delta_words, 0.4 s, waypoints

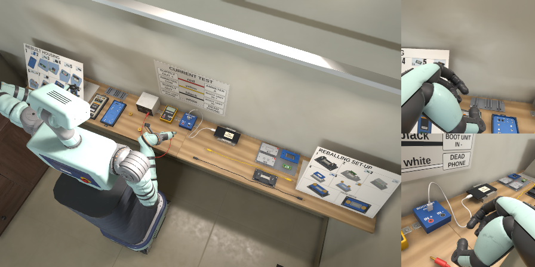R -164 1454 780, -3 81 59, 100 0 6, 10, tips 15 23 90, 15 56 92, 5 37 62. L -645 1329 954, 67 72 15, 16 6 -99, 14, tips 14 -21 91, 14 -58 92, 5 -36 62. Base. Camera 1592, 1 88 47, 100 -1 0

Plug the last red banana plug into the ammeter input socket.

R right 3 down 137 away 37 cw 1 open 1t500499501i500500500m500500500 L away 1 tipaway 0 open 1t500500500i500499500m500500500 B500500500
